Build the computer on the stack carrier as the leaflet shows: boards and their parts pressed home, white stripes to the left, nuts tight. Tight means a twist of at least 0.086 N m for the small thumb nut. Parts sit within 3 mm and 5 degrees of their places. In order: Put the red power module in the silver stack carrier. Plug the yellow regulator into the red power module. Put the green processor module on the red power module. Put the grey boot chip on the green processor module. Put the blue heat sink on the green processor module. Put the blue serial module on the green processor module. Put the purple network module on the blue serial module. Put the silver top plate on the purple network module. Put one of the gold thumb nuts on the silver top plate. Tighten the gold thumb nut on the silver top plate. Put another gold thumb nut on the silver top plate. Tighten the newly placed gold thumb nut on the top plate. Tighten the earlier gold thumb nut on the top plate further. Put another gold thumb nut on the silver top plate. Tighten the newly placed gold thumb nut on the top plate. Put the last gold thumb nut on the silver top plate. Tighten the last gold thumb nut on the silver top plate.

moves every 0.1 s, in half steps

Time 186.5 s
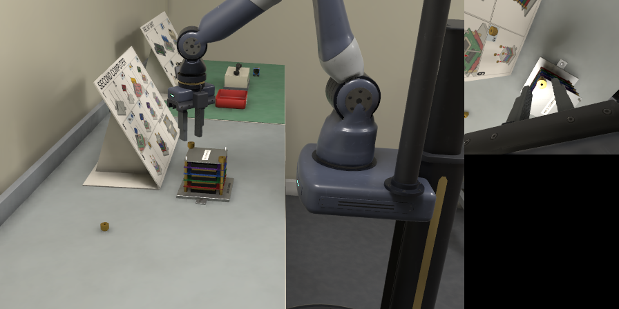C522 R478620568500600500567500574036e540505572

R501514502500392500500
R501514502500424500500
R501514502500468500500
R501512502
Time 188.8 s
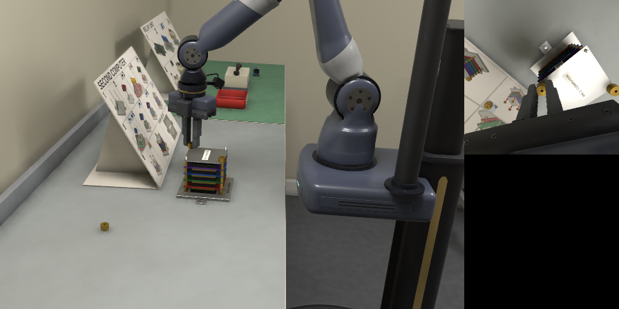C522 R478625568500600500585500448016e537507572

R498498501500538500500
R497498503500536500500
R497498503500544500500
R496498501500570500500
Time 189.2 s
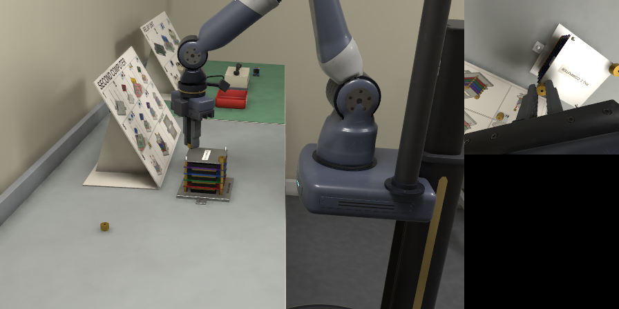C522 R478625568500600500565500424016e537507572

R496498501500598500500
R497498503500610500500
R495498504501614502500
R495498504501614502500
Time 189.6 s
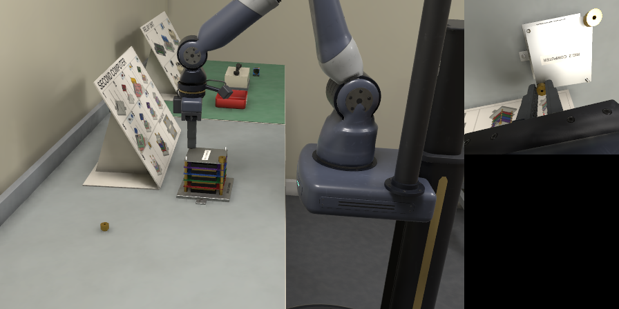C522 R478625567501600500493500400016e537507572

R495498504501610502500
R497498505501582502500
R497498505501554502500
R497498505503540500500
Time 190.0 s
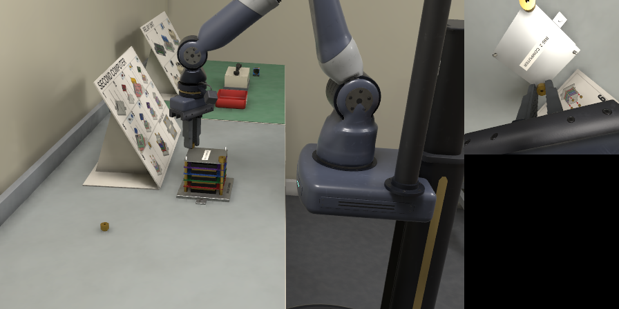C522 R478625567500600499435500424016e537507572

R497498505503538500500
R497498505501538502500
R498498507501538502500
R498498507501538502500
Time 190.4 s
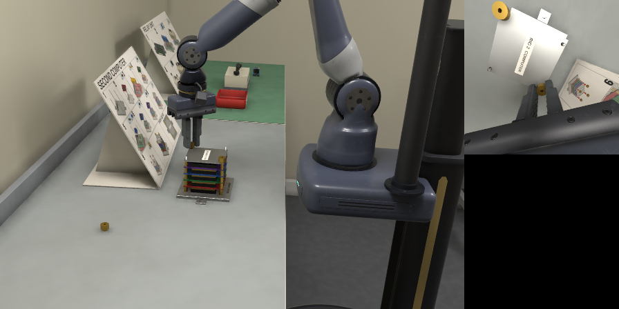C522 R478625567501600499419500442016e537507572

R498498507501538502500
R498498507501538502500
R498498507503540500500
R498498507502540499500
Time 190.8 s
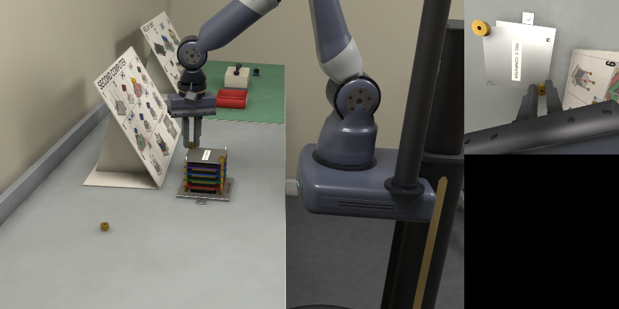C522 R478625567500600499404500471016e537507572

R498498507500538500500
R498498507501538502500
R498498507503538500500
R499498508503538500500
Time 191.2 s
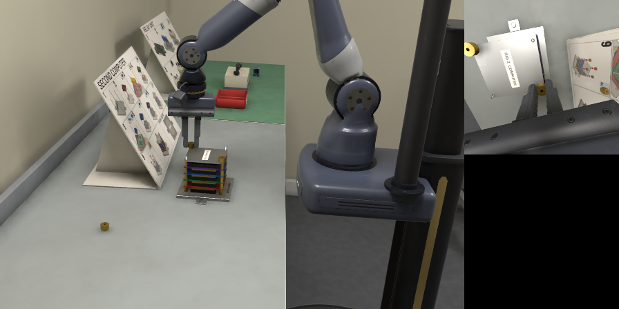C522 R478625567500600499400500499016e537507572

R499498508503538500500
R499498508503540500500
R499498508503538500500
R501498507503538500500
